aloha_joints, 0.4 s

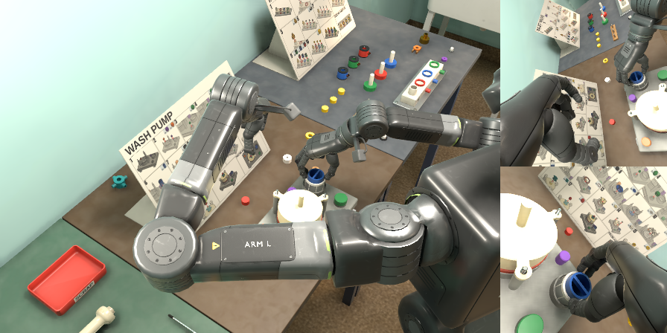R joints 50 17 -67 94 44 -63 13, 449 67 923, 1 2 -100, 58 81 2, 42, tips 16 18 124, 24 75 126, 6 75 125, -10 43 56, -22 41 51. L joints 79 72 -64 118 90 -68 7, 417 254 1143, 0 0 -100, -77 64 0, 41, tips 15 -8 117, 15 -85 118, 6 -43 74, -10 -40 66, -21 -39 59. Torso joints 389. Base. Camera -332 608 1927, 63 -28 -72, -41 -91 1
[1.382, 1.252, -1.118, 2.065, 1.572, -1.193, 0.122, 0.43, 0.015, -0.008, 0.117, 0.015, -0.085, 0.118, 0.006, -0.043, 0.074, -0.010, -0.040, 0.066, -0.021, -0.039, 0.059, 0.879, 0.291, -1.164, 1.645, 0.775, -1.097, 0.225, 0.44, 0.016, 0.018, 0.124, 0.024, 0.075, 0.126, 0.006, 0.075, 0.125, -0.010, 0.043, 0.056, -0.022, 0.041, 0.051, 0.389, 0.000, 0.000, 0.000]

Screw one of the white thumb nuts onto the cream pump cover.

[1.382, 1.252, -1.118, 2.065, 1.572, -1.193, 0.122, 0.43, 0.015, -0.008, 0.117, 0.015, -0.086, 0.118, 0.006, -0.044, 0.073, -0.010, -0.040, 0.066, -0.021, -0.039, 0.059, 0.879, 0.290, -1.164, 1.645, 0.775, -1.098, 0.226, 0.59, 0.016, 0.011, 0.124, 0.024, 0.082, 0.126, 0.006, 0.082, 0.125, -0.010, 0.041, 0.064, -0.021, 0.040, 0.056, 0.389, 0.000, 0.000, 0.000]
